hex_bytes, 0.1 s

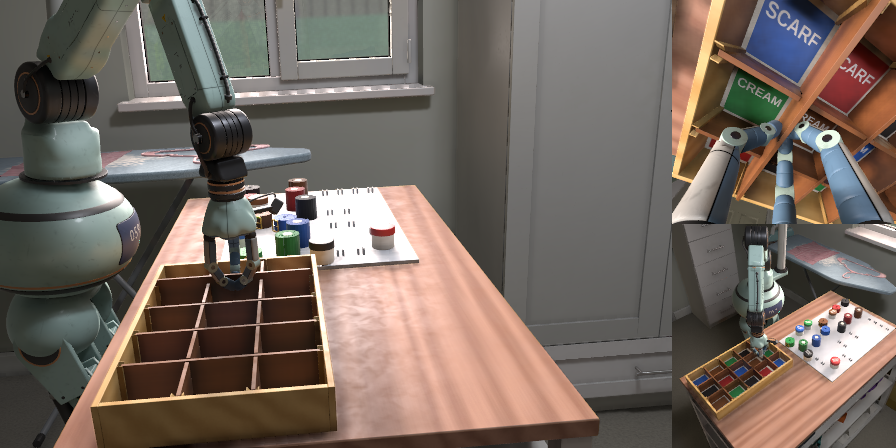R -189 417 1023, -1 100 2, 9 2 -100, 0, tips 0 -10 146, 5 5 145, -6 5 145. Base. Camera 475, -1 30 95, 100 4 0

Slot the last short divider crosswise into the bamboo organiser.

801805845800800800D02800800800800800800800800800800800800
